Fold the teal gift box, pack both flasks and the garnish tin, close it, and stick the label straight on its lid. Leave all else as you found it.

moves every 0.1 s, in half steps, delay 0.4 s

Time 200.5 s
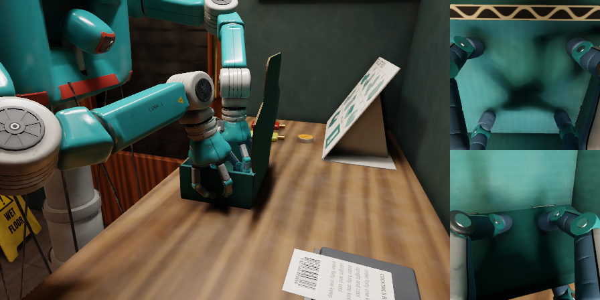C521 R496575390528596504547490412031t500475621i524500621m500520620r479500620e436531332 L502580430501600500451501587096t500555623i555500623m500445623r445500624e492486490

Li500500499
Li500500501
Li500500501
hold
Lr501500501
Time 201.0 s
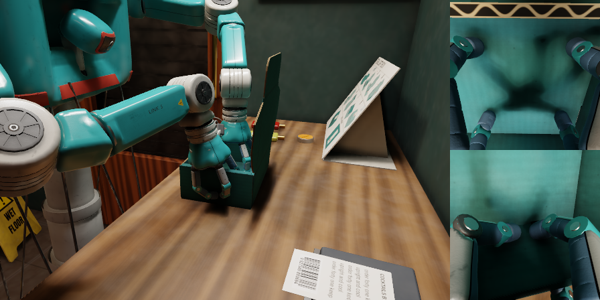C521 R496576389527596503547490412013t500486617i515500618m500512617r487500617e435531332 L502580430500600500451501587096t500555623i555500623m500445623r445500623e492486490

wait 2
R501502502510502493500t500504498i484500491m500486492r514500492
R503500501518502483500t500501499i489500494m500491495r510500495
R503500501523504479500t500499500i492500496m500494497r506500497
R504498500521504480500t500498501i493500497m500497499r504500499 Lt500500501
R504500500517504482500t500497501i494500497m500499500r502500500 Lr501500502
R505502502515504485500t500497502i495500497m500502501r501500501 Li500500501
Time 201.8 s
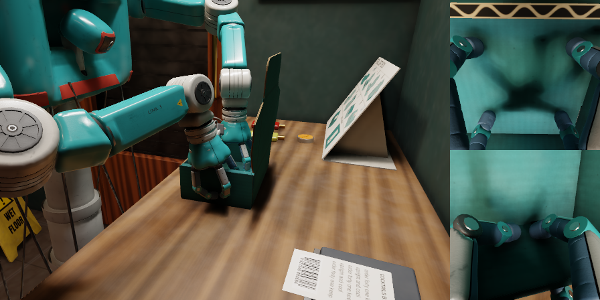C521 R496576389529596505547490412013t500485617i515500618m500512617r487500617e434532331 L502580430500600500451500587096t500555623i555500623m500445623r445500623e492486490

R505506502510504490500t500497501i496500497r501500501
R505512502508502493500i496500498r501500502
R505516502508502493500i497500498r501500501 Lr501500501
R504520500508502493500t500499501i498500499m500501501e484508495
Rm500502501 Lt500500499r501500500
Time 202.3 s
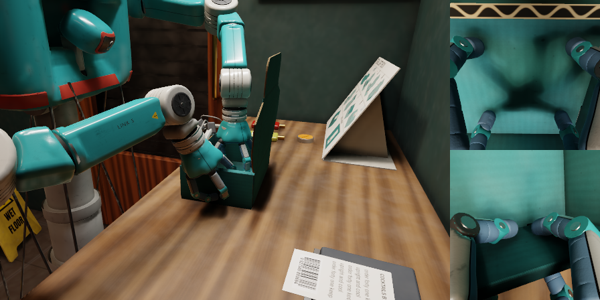C521 R496576389544588518544496410017t500481619i517500620m500511618r486500617e425536326 L502580430501600500451500587096t500554624i554500623m500445623r445500623e492486490

hold
Rr502500502
hold
hold
R503522501t500500499i498500499m500501500r501500502 Lr502500501
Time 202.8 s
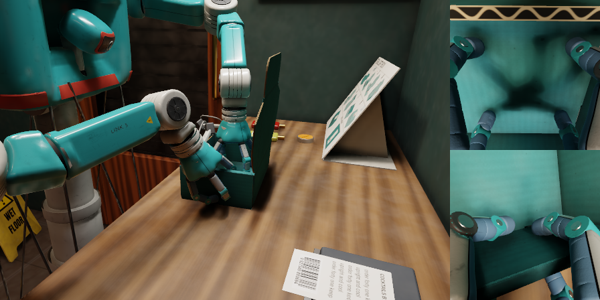C521 R496576389547586519542497409023t500478620i518500620m500514619r483500617e423536325 L502580430501600500450500587096t500554623i554500623m500445623r445500624e492486490

R503526501t500499500i499500499m500502500r500500502
R503528501
R503530501i500500499m500502501r500500502 Li501500500
hold
hold
Ri500500501r500500502 Lr503500501
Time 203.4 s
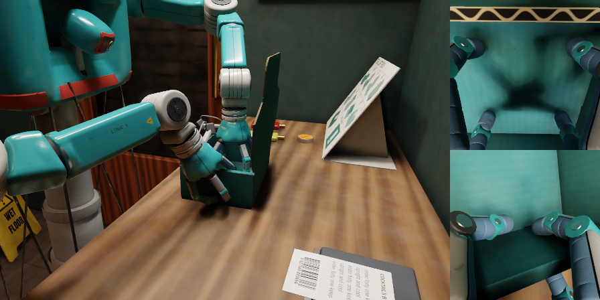C521 R496576389547586519542497409026t500477620i518500620m500515619r482500618e423536325 L502580430501600499450501587096t500554623i554500623m500445623r445500623e492486490

Rm500501500
hold
Lt500500501
Li501500501
R500524500
R499516498
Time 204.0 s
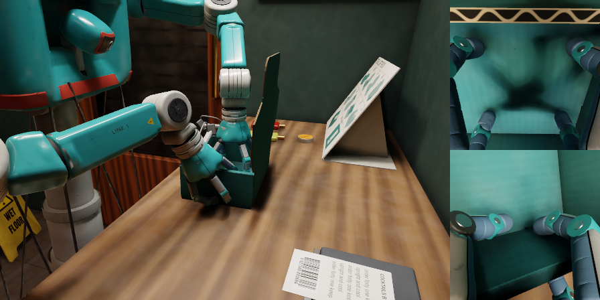C521 R497577389547586519541498409028t500476621i519500620m500517620r481500618e423537326 L502580430501600500450501587096t500554623i554500623m500445623r445500623e492486490

R499506498 Lr503500501
R500498500
R500494500i499500499 Lr504500501
R500492500r503500499
R499492498t500500501r502500499 L496514502i500500501r502500501
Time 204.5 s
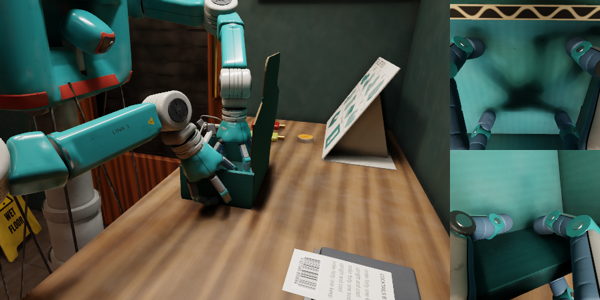C521 R497577389547586519541497409029t500476621i520500621m500518620r480500619e423537326 L502580430500600500450500587096t500554624i554500623m500445623r445500623e492486490

R499490498t500499500i500500501r501500499 L496504502498498501500t500495500i492500501m500508501r509500501
R498486501i501500500m500501500r499500500 L496490502498496501500t500488500i482500500m500517500r517500500
R496476500t500498499i502500500m500502500r497500500 L497468504500492500500t500479498i469500496m500530496r531500496
R490464503t500499500i500500499m500501500r499500500 L497448504500490500500t500472494i461500489m500538489r538500489
R483446502t500499500i502500500m500502500r498500500e509486488 L497440504500490500500t500476493i469500489m500532489r532500489
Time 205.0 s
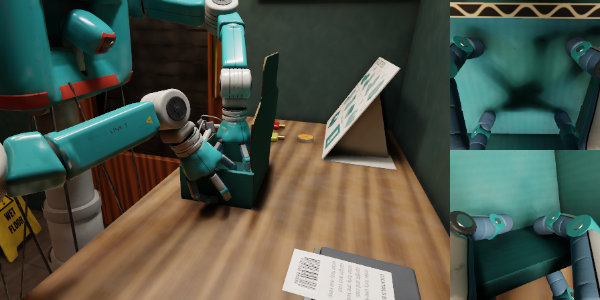C521 R496575389548585521542498409029t500476621i520500621m500518620r480500620e422537325 L502580430500600500450500587094t500554624i554500624m500446623r446500623e492485490

R479432503t500498501i505500501m500505501r496500501e515480485 L500440504498488501500t500507501i514500502m500487502r487500502
R479428503497492504500t500497501i507500501m500508501r494500501 L502442508500484500500t500517504i526500507m500475507r475500507
R481436503490482507500t500496502i508500502m500509503r493500502 L500448513500478500500t500510504i519500507m500481507r481500507e502462520
R491456505481464515500i506500502m500508503 L503452519500472500500t500505501i511500502m500489502r489500502e501464522
R500478504472448524500t500497502i505500502r496500502e538468498 L506458524500468500500t500498500i501500500m500499500r499500500e498468526
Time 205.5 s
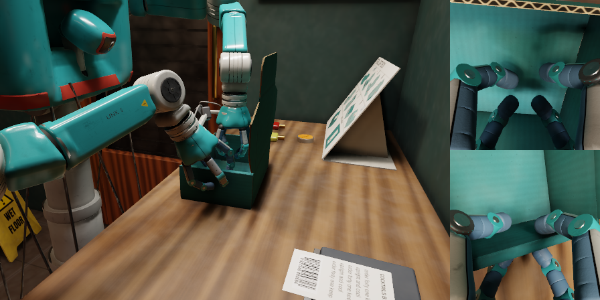C521 R494566389548585521543498410032t500474621i521500621m500519620r478500620e423535323 L502570431500600500444500583025t500524618i514500615m500485615r485500615e493480493

R507492505468436529500t500498501i503500501m500503501e571440518 L508468527500464500500e499476528
R507498510466432530500m500502500r498500501e581430524 L507480530500460500500t500497500i497500500m500503500r502500500e499484528
R510498506464432531500r499500500 L508490532501456502500t500496499i493500499m500507499r507500499e498492526
R508498507468434529500 L510494531498454501500t500497500i497500500m500503500r503500500e497492529
R505498504478456519500 L507498530500458500500t500496499i494500499m500506499r506500499
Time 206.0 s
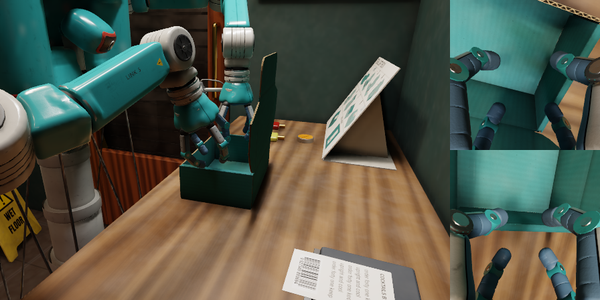C521 R491555390529594519569493428047t500470623i530500623m500530623r470500623e434526322 L503557436500600500425501566063t500538623i538500623m500462623r462500623e493469499

R501498502490482507500 L504496525500466500500t500489498i486500497m500514497r514500497
R497500499496496502500 L503496514500480500500t500498500i496500500m500503500r503500500
L500498504t500502501i503500501m500497501r497500501
hold
hold
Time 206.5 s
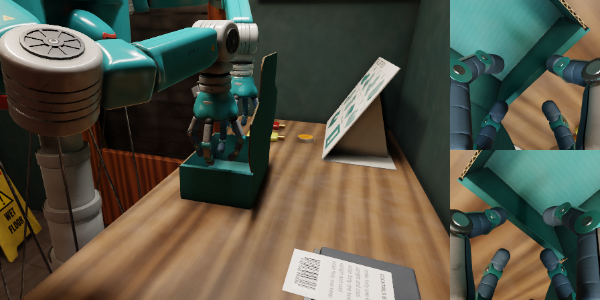C521 R493555391501600501596499473049t500469623i531500623m500531623r469500623e451511331 L506555444500600500405500532053t500534622i533500623m500467623r467500622e493466506

hold
hold
R498496501
R496496502
hold
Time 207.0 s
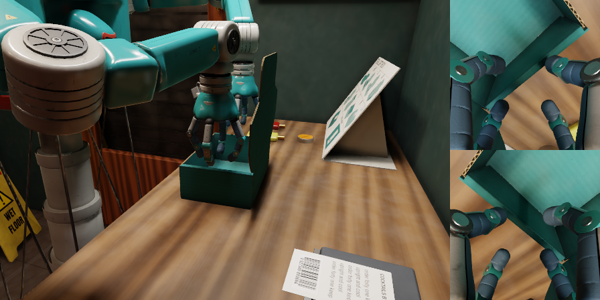C521 R493555391500600500596500473049t500469623i531500623m500531623r469500623e452510332 L506555445500600499404500526054t500534623i533500623m500467623r466500623e493466508

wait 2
R497510499 L498510501
R498520496500498500500 L497522499
R498524496 L497526499
R497522499 L497520499
R498520501 L498518501
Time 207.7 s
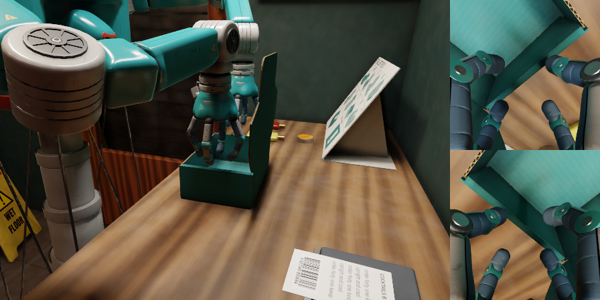C521 R493556391500600500596500473049t500469623i531500623m500531623r469500623e452511332 L506556445500600499404500527054t500534623i533500623m500467623r466500623e493467508

R498518501 L498516501
R497524499 L498522501
R499530498 L501528502
R499530498t500499501 Lm500500501
hold
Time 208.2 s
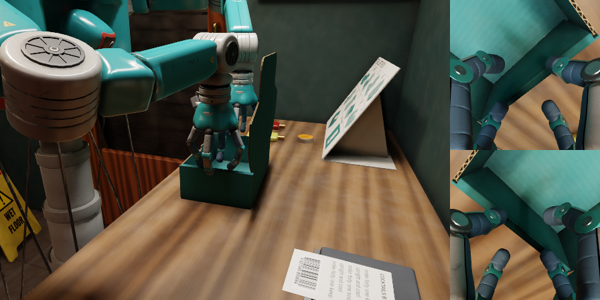C521 R493560391501600500597499474049t500469623i531500623m500531623r469500623e451513332 L506561445500600499404501527054t500534623i533500623m500466623r466500623e493470507

Rt500500501i496500499m500497501r504500499 Lt500499501i496500499m500503500r504500499
Rt500504499i491500497m500492499r509500497 Lt500495500i491500498m500508499r509500498
Rt500505499i490500497m500491499r510500497 Li490500497m500510498r510500497
Li493500498r507500498
R499524498 L502520504t500496500i499500500m500505500r501500500
R499506498r501500500 L504500503t500498501i504500501m500499501r497500501
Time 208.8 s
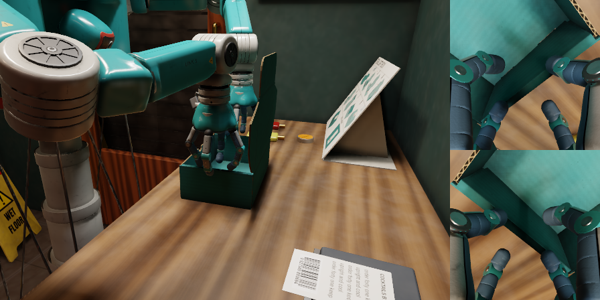C521 R493560391501600500597499474049t500469622i528500623m500532622r472500622e451513332 L506561445500600499404501527054t500534622i531500623m500467622r469500622e493471506

R501484497 L505478504m500497502r495500502
R499464494502494499500t500505500i498500500m500494499r502500500 L502458508499502498500t500500501i505500501m500495501r495500501e496464514
R493452488501484497500t500504500i496500500m500495499r503500500 L497448520499506498500t500504501i506500501m500494501r493500501e494460526
R487462468503466496500r504500500 L497458554499518498500t500510501i512500501m500488501r488500501e488468557
R489476451504446495500t500502502i499500503m500499503r501500503 L504474587499530498500t500505501i506500501m500494501r494500501e481478578
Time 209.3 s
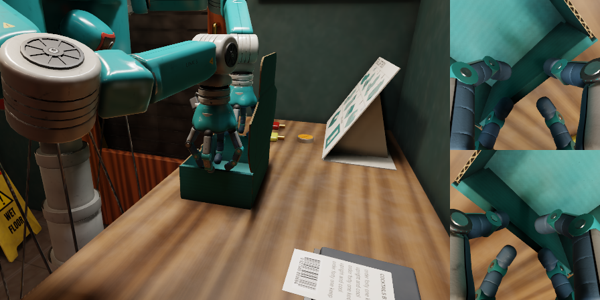C521 R492560390500600500597500474040t500473621i521500620m500526621r479500620e451513332 L506561445499600500404499527044t500531622i526500621m500473621r474500621e493471507

R487486439505432497500t500507502i494500503m500494503r506500503 L516500605502538499500t500511500i512500501m500488501r488500501e476490586
R484488436504426495500t500501501i500500502m500500502r500500502 L527518608502542499500t500503500i504500500m500496500r496500500e476508577
R484490441504432495500t500504501i496500501m500496501r504500501 L534536609500542500500t500511500i512500500m500489500r489500500e475518571
R488492452503446496500t500504500i494500500m500495500r505500500 L540544608500542500500t500503500i504500500m500497500r497500500e477522558
R493496474502470499500i495500500 L544546606501542497500t500510500i511500500m500489500r489500500
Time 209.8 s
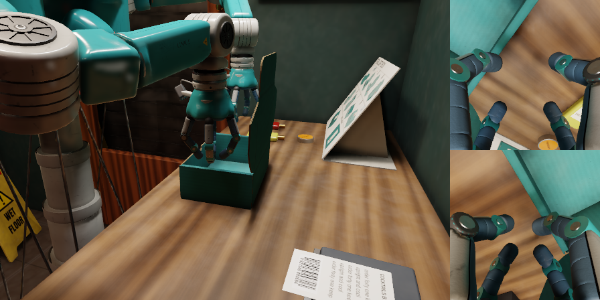C521 R491552382502600503600498506030t500478622i519500622m500521622r481500622e449508324 L507552459500600499409500542060t500537623i536500623m500464623r463500623e490463518

Rt500505500i494500500m500494500r506500500 L543544604501542497500t500503500i504500500m500496500r496500500
R498498501500498500500t500505500i494500500m500494500r506500500 L535538590500536500500t500511500i511500500m500488500r489500500
Rt500505500i494500500m500494500r506500500 L527530572500528500500t500516500i516500500m500483500r484500500
Rt500505500i494500500m500494500r506500500 L517516539502516499500t500516500i515500500
Rt500505500i494500499m500494499r506500499 L504504512502506499500
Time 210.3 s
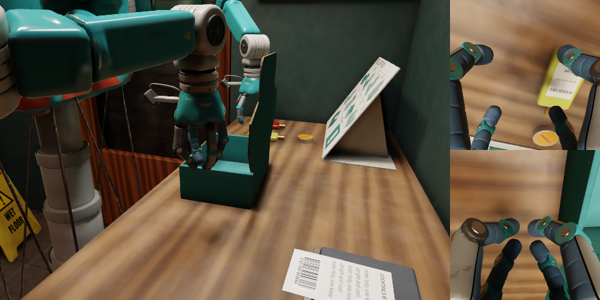C521 R488551370502600507587495550017t500485623i512500624m500515623r487500623e441503311 L519564491500600499435500576084t500549623i549500623m500452624r452500623e482469539

Rt500505500m500494499r505500499 Lm500496499
Rt500506500m500493499
Rt500506499r504500499 Lt500499500
Rt500505497i492500496m500492496r508500496
Rt500506496i491500495m500491495r510500495 L505508497
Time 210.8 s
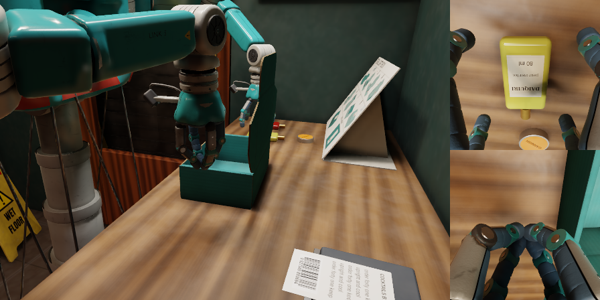C521 R488551371502600507586495550005t500491624i506500624m500509624r493500624e441503311 L523569500500600500446500584117t500566624i564500624m500435624r436500624e481472542

Rt500506496m500491495 L519526494
L522536495
Rr509500496 L512532496
L502528499e507518487
L498526501e507514487
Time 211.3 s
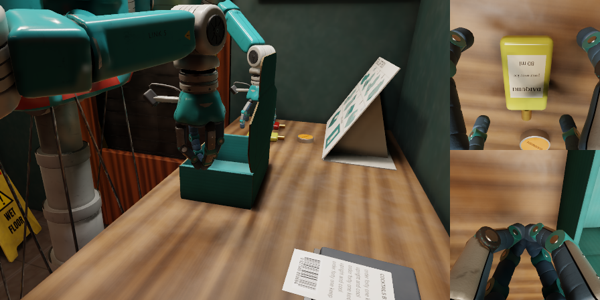C521 R488550371502600507587494550002t500492624i506500624m500508625r494500624e441503311 L525572500500600500446500584116t500565624i564500623m500435623r436500624e482474540

L498518501
Rr508500495 L498508501
hold
hold
Rm500492496 Lt500492500i492500500m500509500r507500500
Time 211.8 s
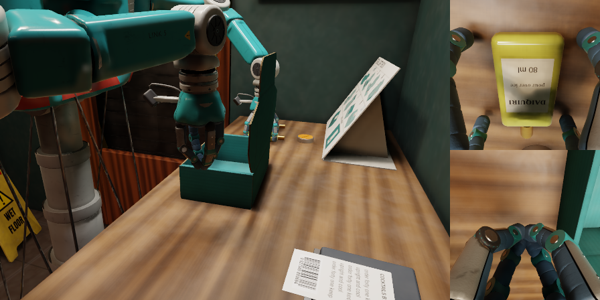C521 R488551371502600507587495550002t500492624i506500624m500508625r494500625e441503311 L526579499500600500446500584116t500565624i564500623m500435623r436500624e484479537

Rt500505497i492500496r508500496 Lt500488500i489500500m500512500r511500500
Li489500500m500512500r511500500
Lt500493500i489500500m500512500r511500500
Lt500496500i489500500m500512500r511500500
Lt500496500i489500500m500511500r511500500
Ri493500496 Lt500495500i496500500m500501500r499500500
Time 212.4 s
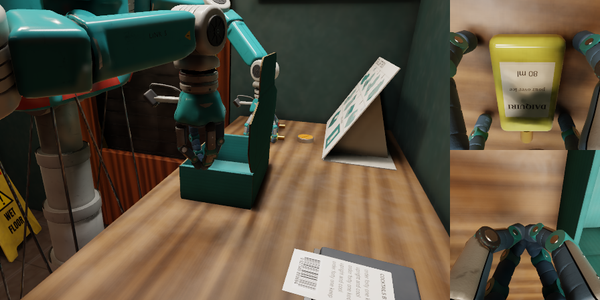C521 R488551371502600507587495550002t500492624i506500624m500508625r494500624e441503311 L526580499500600500446500584104t500559624i559500624m500441623r441500624e484480537

Rm500493496 Lt500499500i500500499m500501500r500500499
Rr507500496 Lt500499500i492500499m500509499r509500499
Lt500493500i483500498m500519498r519500498
Lt500488499i478500496m500524496r524500496
Rm500493496 Li480500497m500522496r523500497
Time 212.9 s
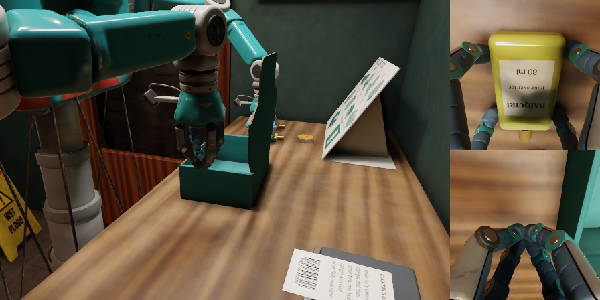C521 R488551371502600507587495550003t500492624i506500624m500508625r494500624e441503311 L526580499500600500446500584085t500551624i547500623m500452623r450500623e484480537

Rt500505497 Lt500488499
hold
Lm499521496r522500497
Lm499521496
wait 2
Rt500504497
Lm499521496
Ri494500496 L497484499m499521496
L497464499m498521496
L500448500m498521496
Rm500494496r506500496 L498444501m498521496
L498454501m498521496
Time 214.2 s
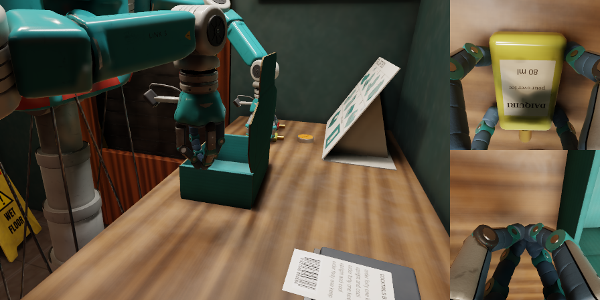C521 R488551371502600507587495550003t500492623i506500624m500508624r494500624e441503311 L526580499500600500446500584082t500550623i544500623m500455623r452500623e484480537

Lm498521496
Lm498521496
Lm498521496
L497496499m498521496
L485484476m497521496
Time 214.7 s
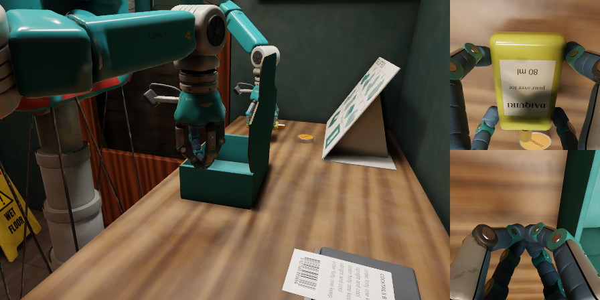C521 R488551371502600507587495550003t500492623i506500623m500508624r494500623e441503311 L526569499500600500446500584082t500550623i544500623m500455623r452500623e482473540

L462466439499502498500m497521496
Rt500504498 L444454410m497521496r522501497e512466475
L438448399500502500500i482501497m497521496r522501497e517464464
L439448401i482501497m497521496r522501497e519468456
L439450401i482501497m497521496r522501497e519470451
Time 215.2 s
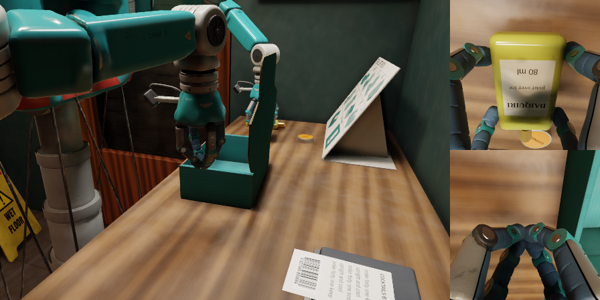C521 R488551371502600507587495550003t500492623i506500623m500508623r494500623e441503311 L524567496500600500446500584082t500550623i544500623m500455623r452500623e483471539

L438450402501502502500i482501497m497521496r522501497
L438448402i482501497m497521496r522501497
L443454399498502501500i482501497m496521496r522501497
Rm500494497 L449464398i482501497m496521496r522501497
L462480396500502500500i482501497m496521496r522501497e517496406
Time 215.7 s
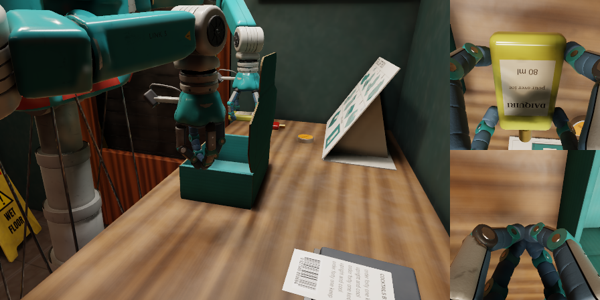C521 R488551371502600507587495550003t500492623i506500623m500508623r494500623e441503311 L510556472500600500447500585082t500550623i544500623m500455623r452500623e486463530

L475498391500502500500i482501497m496521496r522501497e514506397
Rr506500497 L485514385498502501500i482501497m496521496r522501497
L495524382498502501500i482501497m496521496r522501497
L500534391500502500500i482501497m496521496r522501497
L500540404i482501497m496521496r522501497
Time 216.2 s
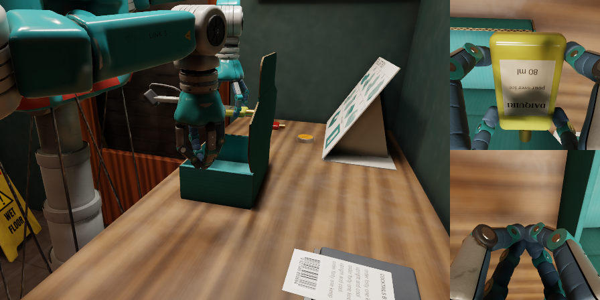C521 R488551371502600507587495550003t500492623i506500623m500508623r494500623e441503311 L496546444500600500449500586082t500550623i544500623m500455623r452500623e491459510

Ri495500497 L498548426i482501497m496521496r522501497
L498558451i482501497m496521496r522501497e484544445
L500566475i482501497m496521496r522501497
L500568491i482501497m496521496r522501497
L498564501i483501497m496521496r522501497
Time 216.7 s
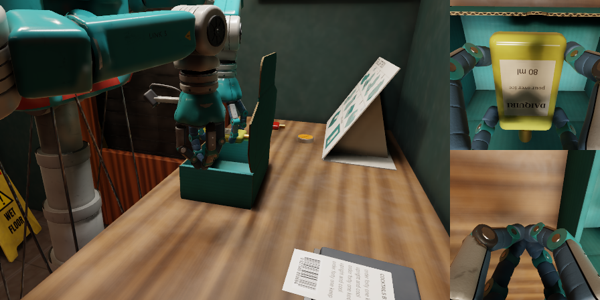C521 R488551370502600507587495550003t500492623i506500623m500508623r494500623e441503311 L495554415500600500450499587082t500550623i544500623m500455623r452500623e491470481

Rt500499500i499500500m500500499r501500500 L499554503i483501497m496521496r522501497
Rt500501500i499500500m500498500r501500500 L498542501i483501497m495521496r522501497
Ri499500500m500498500r501500500 L498528501i483501497m495521496r522501497
Ri499500499r501500499 L498516501t500494500i491501499m498511499r511501499
Rt500503499i499500499m500497499 L498506501t500499500i499500500m500500501r500500501
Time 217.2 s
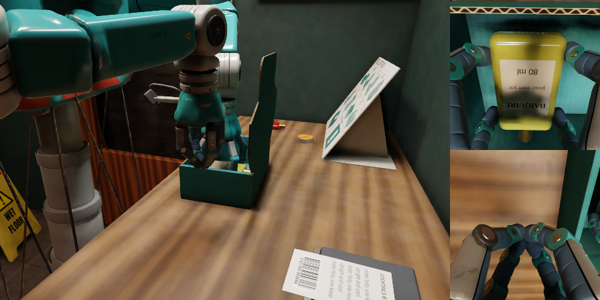C521 R488551371502600507587495550003t500492623i506500623m500508623r494500623e441503311 L495572407500600500450500587082t500550623i544500623m500455623r452500623e488483471

Lt500502500i501500500m500499500r499500500
Rt500503499i501500499m500497499r499500499 Lt500503500i503500500m500498500r498500500
Rt500503499 Lt500504500i504500500m500497500r497500500
Ri501500500 Lt500506500i510500500m500491500r494500500
Rt500501498i498500498m500497497r503500498 Li510500500m500490500r493500500
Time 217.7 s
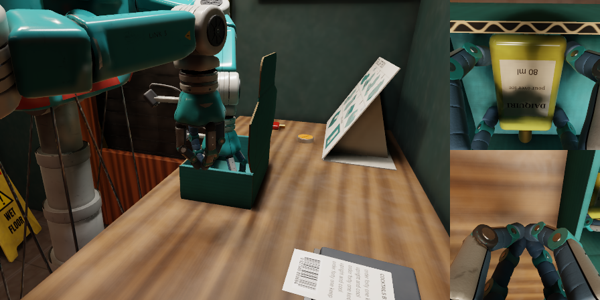C521 R488551371502600507587495550004t500491623i507500624m500509624r493500624e441503311 L494579408500600500450500587086t500552623i546500623m500453623r450500623e486489470

Rt500501497i495500497m500495496r505500497 Lt500501500i507500500m500493500r496500500
Lm500498500
Ri496500498
Rt500502499 Lt500501500i502500500m500498500r498500500
Lt500502500m500498500
Li502500500
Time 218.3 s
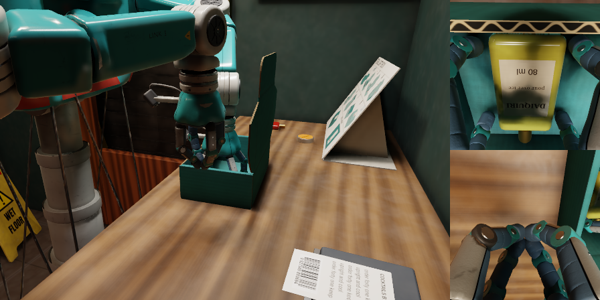C521 R488551371502600507587495550003t500491622i507500622m500508623r493500622e441503311 L494580408500600500450500587100t500556623i556500623m500443623r443500623e486489470

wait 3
L497476499
L497440499e510456506
L498412501e514436513
L498404501e512436514
L497418499e508448514
L498438501e505466509
L498462501e502478508
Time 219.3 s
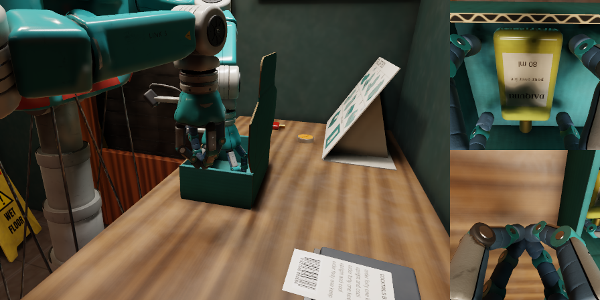C521 R488551371502600507587495550003t500491622i507500622m500508623r493500622e441503311 L494574407500600500450500587102t500558623i558500623m500442623r442500623e487485471

hold
L498496501
hold
hold
hold
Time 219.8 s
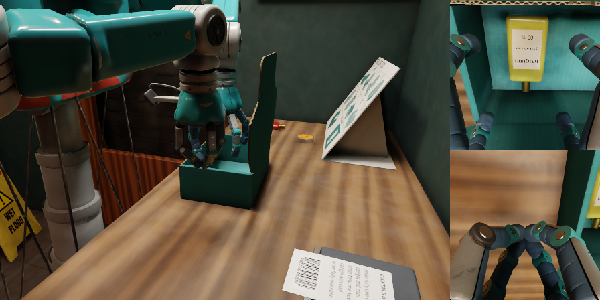C521 R488551371502600507587495550003t500491622i507500622m500508623r493500622e441503311 L495555408500600500450500587102t500558623i558500623m500442623r442500623e489472474

hold
hold
hold
hold
hold
hold
hold
hold
Ri496500498
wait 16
L513490550t500501500i501500500r499500500
L527482599i502500500m500499500r498500500
L533480623e518466613
L531482620500498500500t500502500i502500500m500498500e508468612
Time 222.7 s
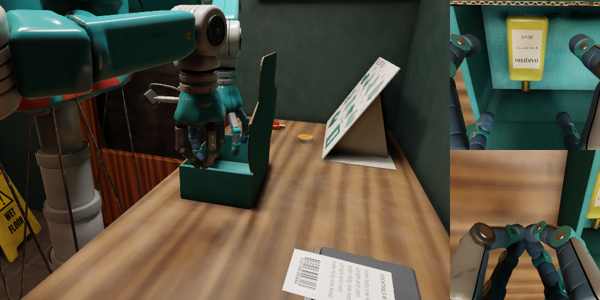C521 R488551371502600507587495550003t500491622i507500622m500508623r493500622e441503311 L495555408500600500450500587102t500558623i558500623m500442623r442500623e489472474

Rr504500498 L529482616e500476609
L530488618500498500500i502500500m500498500r498500500e493482604
L531498620500498500500e486490601
L530508618t500501500m500498500e481496595
L529516616500498500500i501500500e475500589
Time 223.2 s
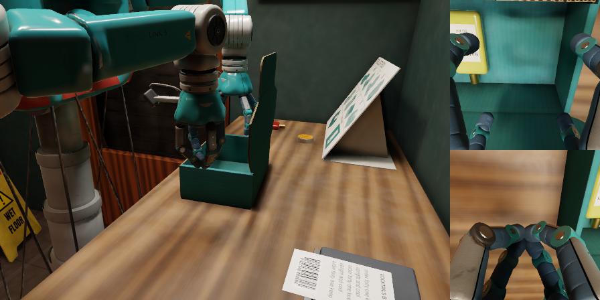C521 R488551370502600507587495550003t500491622i507500622m500508623r493500622e441503311 L503551437500600499449501586106t500560624i560500623m500441624r441500623e493465502

L530522618t500502500i502500500r499500500
L530522618502498499500
L530522618502498499500t500502500m500498500r498500500
L530524618e469508560
L532524617500498500500i501500500r498500500
